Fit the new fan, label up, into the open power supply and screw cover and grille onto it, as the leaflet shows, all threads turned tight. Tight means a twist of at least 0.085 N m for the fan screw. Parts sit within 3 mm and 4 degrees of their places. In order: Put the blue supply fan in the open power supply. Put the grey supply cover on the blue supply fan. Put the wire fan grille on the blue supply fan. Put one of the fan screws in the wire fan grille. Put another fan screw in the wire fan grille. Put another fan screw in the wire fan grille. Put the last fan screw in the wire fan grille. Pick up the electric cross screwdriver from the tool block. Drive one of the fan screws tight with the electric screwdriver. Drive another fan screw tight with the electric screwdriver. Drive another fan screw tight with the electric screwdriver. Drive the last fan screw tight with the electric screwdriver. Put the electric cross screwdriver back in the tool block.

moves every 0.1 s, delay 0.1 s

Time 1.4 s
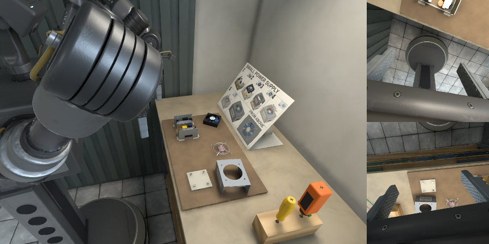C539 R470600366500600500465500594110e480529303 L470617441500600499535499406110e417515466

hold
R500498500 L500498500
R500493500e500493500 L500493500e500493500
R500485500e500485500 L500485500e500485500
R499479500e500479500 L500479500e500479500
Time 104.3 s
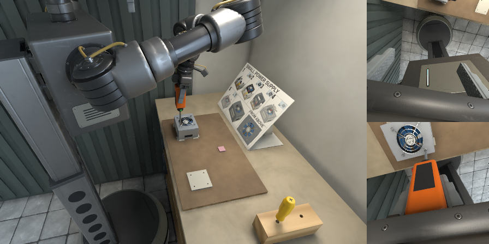C539 R496625440483599496522500402042e539535394 L456537446500600500521500402110e396468485

hold
R500508500
hold
hold
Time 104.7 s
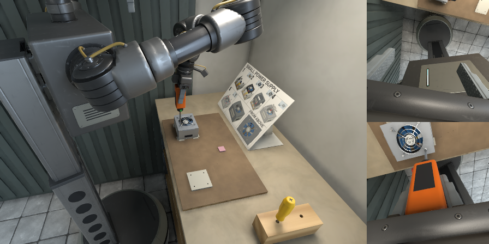C539 R496625440483599496522500402042e539535394 L455537446500600500521500402110e396468485

hold
R500507500
R500507500501500500500
hold
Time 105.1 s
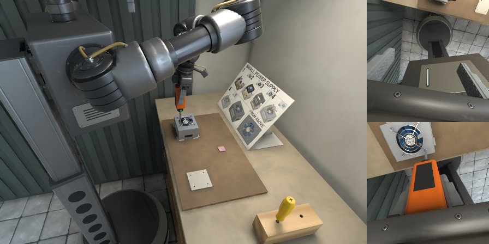C539 R496625440483599496522500402042e539535394 L456537446500600500521500402110e396468485

R500507500
R500507500
hold
hold
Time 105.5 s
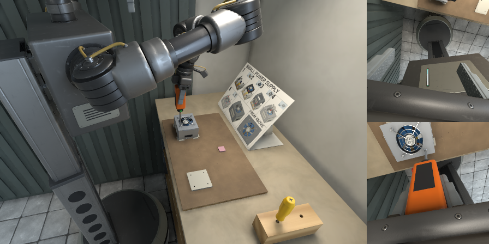C539 R496626440484599496522500402042e539535394 L455537446500600500521500402110e396468485

R500507500
hold
hold
R500506500
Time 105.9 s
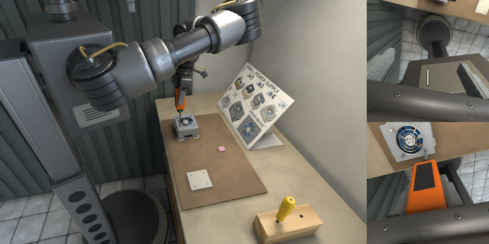C539 R496626440484599496522500402042e539536394 L456537446500600500521500402110e396468485

hold
hold
hold
hold
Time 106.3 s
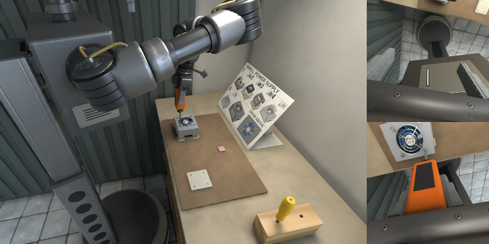C539 R496626440484599496524500403042e539536394 L456537446500600500521500402110e396468485

hold
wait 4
R500502500
R500499500500501501500
R500499500500495501500
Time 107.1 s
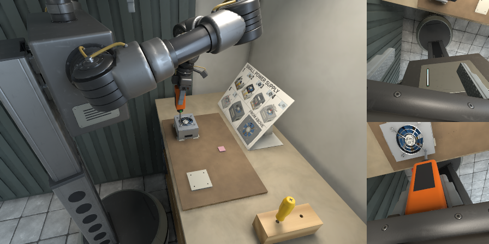C539 R496626440484599496523500403042e539536394 L456537446500600500521500402110e396468485

R500498500500490501500
R500496500500491500500
R499493500
R499490499
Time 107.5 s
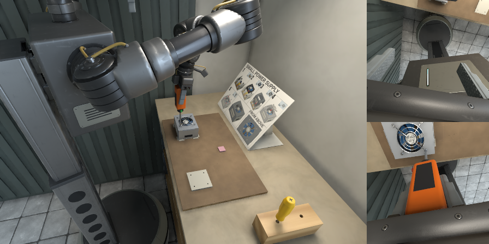C539 R496626440484598494533500405042e538535395 L456537446499600500521500402110e396468485

R500489499
R500492500
hold
hold
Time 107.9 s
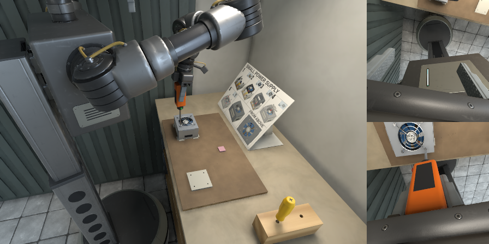C539 R496622439484599494533500406042e538532394 L456537446499600500521500402110e396468485

R500499500
R500498499
R502492497
R506486493
R516488482500501500500
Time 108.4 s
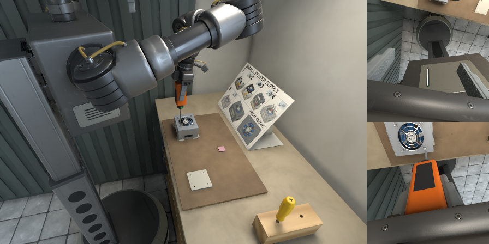C539 R497620439484599494533500406042e538531393 L456537446499600500521500402110e396468485

R525495471e513494464
R533499463500501500500e515497456
R536499459500501500500e514498451
R537499458500502500500e513501448
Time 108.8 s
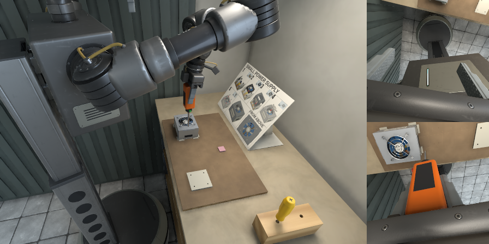C539 R508618427484599495532500405042e543529380 L456537446500600500521500402110e396468485

R536499459e509500450
R536499459500501500500e506500449
R536499460500501500500e503501452
R536499459499502500500e500501455
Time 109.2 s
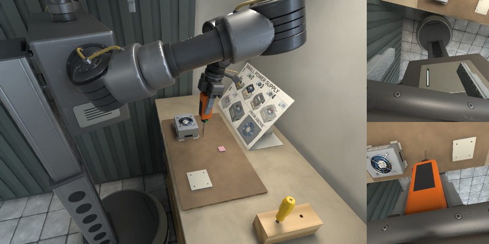C539 R523618409483598496530501405042e547529358 L456537446500600500521500402110e396468485

R537499459e497497457
R536500459500501499500e493493460
R537499459500501499500e493495462
R536498459500502499500e493500465
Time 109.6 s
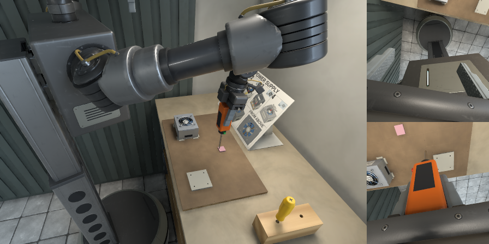C539 R539618392483598496528501404042e546529340 L456537446499600500521500402110e396468485

R536498459
R536499459
R537499459499501500500
R537499459499502500500
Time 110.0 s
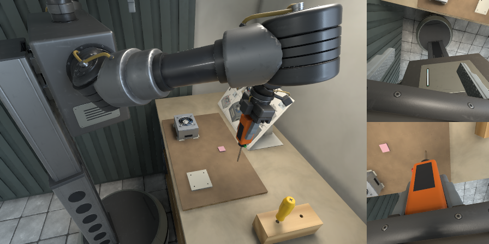C539 R554618375483598496527501404042e544530325 L456537446499600500521500402110e396468485

R537499460e495502485
R537499460500501499500e496501489
R536499460500501499500e498500494
R537499459499502499500
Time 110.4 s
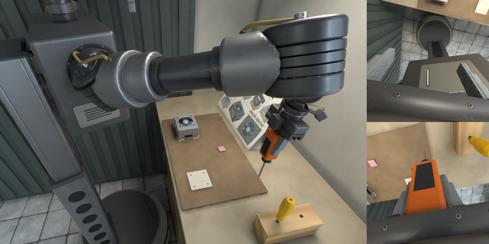C539 R570618358483598497524501403042e542532318 L456537446499600500521500402110e396468485

R538499459
R537500461499501499500
R536501462499501499500
R532502466499501499500
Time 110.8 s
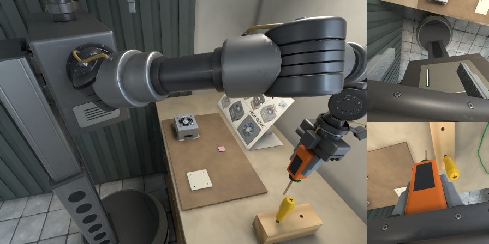C539 R586619341483598497522501403042e543533319 L456537446499600500521500402110e396467485

R526503472
R517506483
R509509492
R503506498
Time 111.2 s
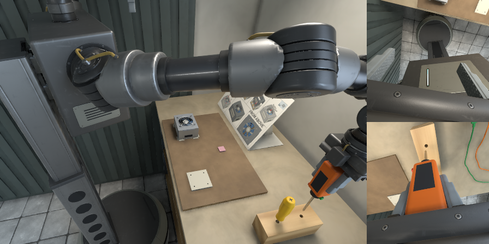C539 R595621330483598497522500402042e546537327 L456537446499600500521500402110e396467485

hold
hold
hold
hold
hold
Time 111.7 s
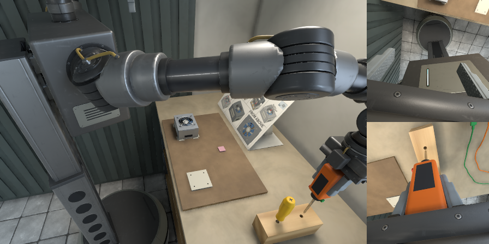C539 R596623330483599496522500402042e547539327 L456537446499600500521500402110e396467485

R499499501500501500500
R499498501
hold
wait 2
R500506501
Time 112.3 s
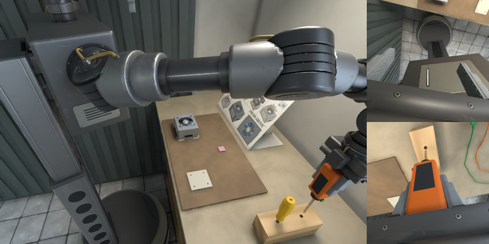C539 R595623330483599496521500402042e547539327 L456537446499600500521500402110e396467485

R500514500
R500517500
R500516500
R500520500
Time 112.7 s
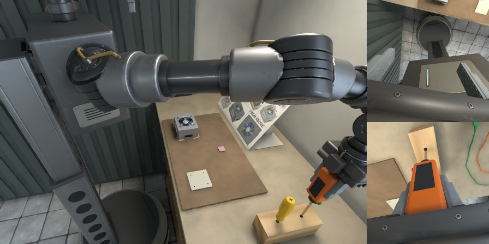C539 R596628330483598496521500402042e547542327 L456537446499600500521500402110e396467485

R499525500
R499526501
R500523501
R500518500e502517501
